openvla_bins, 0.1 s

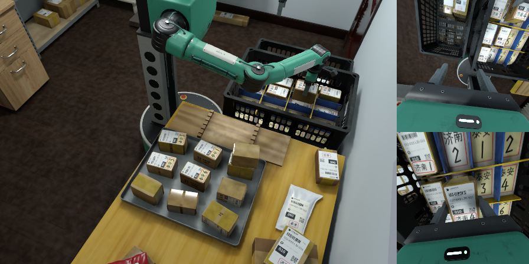R 540 -219 1584, 0 62 79, -38 73 -57, 70. L 412 -612 1576, 0 61 79, -39 73 -56, 74. Base. Camera 1916, 0 -61 -79

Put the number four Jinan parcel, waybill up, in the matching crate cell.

128 130 132 127 129 128 154 128 128 128 128 128 128 171 128 128 128
